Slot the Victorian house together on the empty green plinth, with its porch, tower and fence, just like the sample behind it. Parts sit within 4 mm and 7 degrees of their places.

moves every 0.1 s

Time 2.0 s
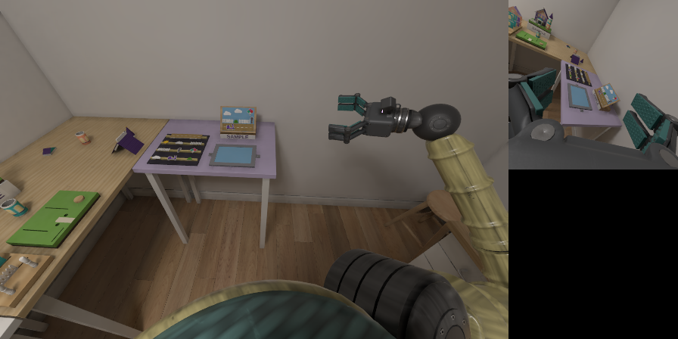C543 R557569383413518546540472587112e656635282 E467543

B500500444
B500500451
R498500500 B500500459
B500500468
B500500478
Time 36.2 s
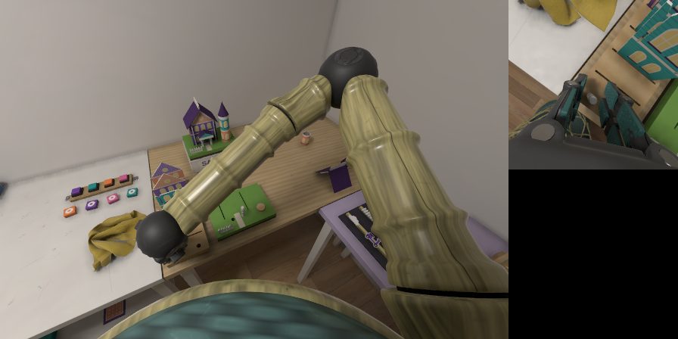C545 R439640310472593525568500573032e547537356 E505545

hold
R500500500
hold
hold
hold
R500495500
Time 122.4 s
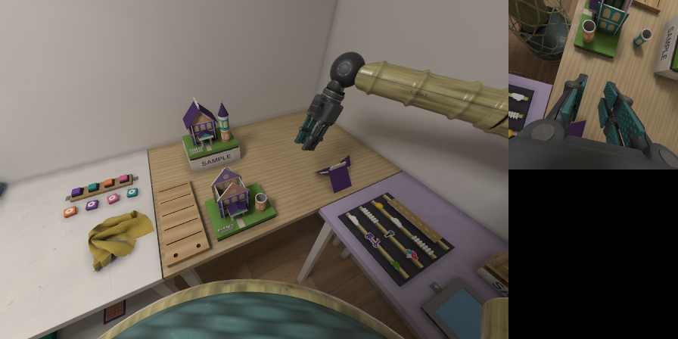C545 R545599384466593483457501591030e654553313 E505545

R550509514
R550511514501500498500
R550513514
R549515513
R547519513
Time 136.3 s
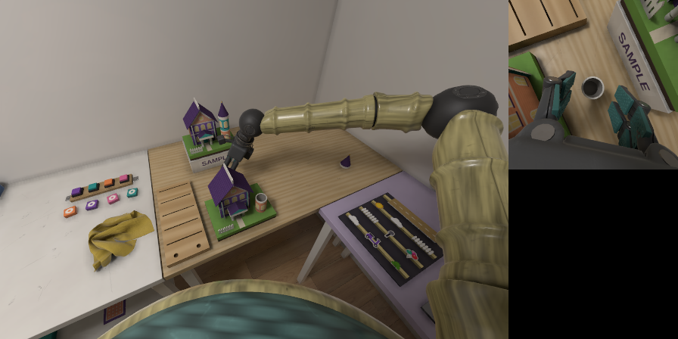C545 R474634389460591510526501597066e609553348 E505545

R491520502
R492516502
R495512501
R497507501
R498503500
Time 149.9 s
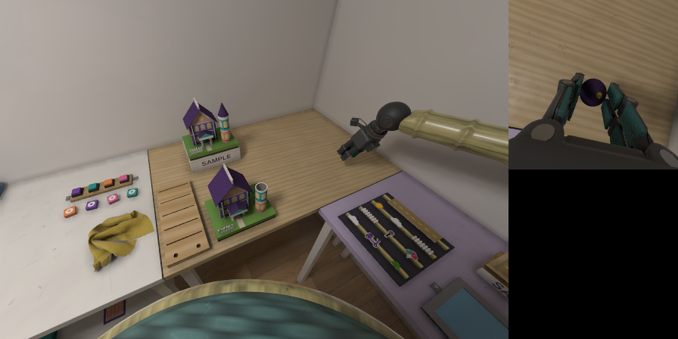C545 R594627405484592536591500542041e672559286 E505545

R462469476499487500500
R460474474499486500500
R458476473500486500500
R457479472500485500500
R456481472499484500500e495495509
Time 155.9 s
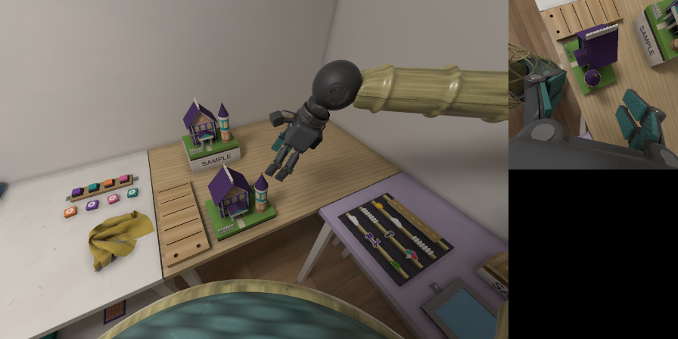C545 R516588349461592509522500597090e653535308 E505545

R506482498
R503489499
R501495500
hold
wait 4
R500501500
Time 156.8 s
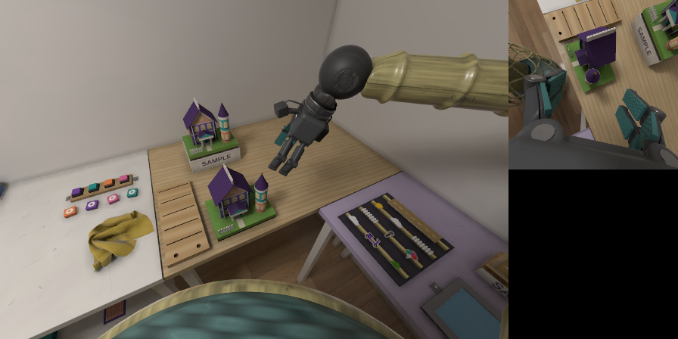C545 R517584349461592508522501598090e654534306 E505545

hold
hold
hold
hold
hold
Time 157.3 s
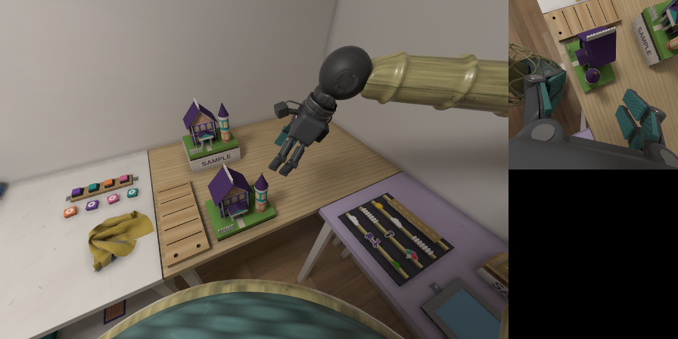C545 R517584349461592508522500598090e654534306 E505545

hold
hold
hold
hold
hold
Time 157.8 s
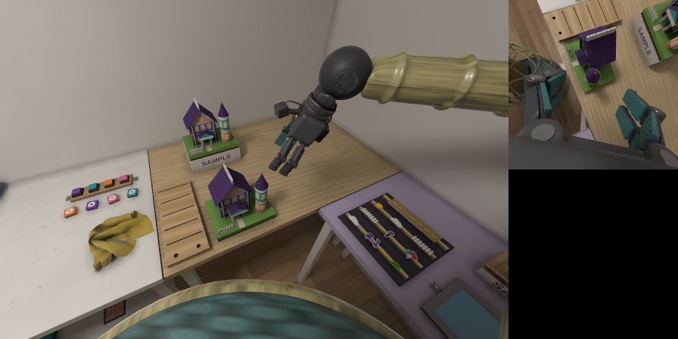C545 R517584349461592508522501598090e654534306 E505545

done
